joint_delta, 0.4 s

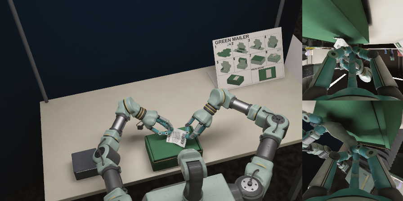R joints 86 49 -86 88 -68 92 -25, 471 -151 139, -30 74 -60, -89 -45 -11, 0, tips 0 -1 144, 10 -4 145, 6 8 141. L joints 75 7 -61 51 -98 104 13, 554 -87 121, -36 -74 -57, 90 -11 -42, 2, tips 0 9 148, 8 -6 148, -7 -6 148. Torso joints 257. Base. Camera -491 229 1409, 69 -16 -70, -26 -96 -4

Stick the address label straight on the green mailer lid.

R500500500500500500500504t500511493i480498489m505486493 L500500500500500500500532t500473480i468520470m532520469 B500500500
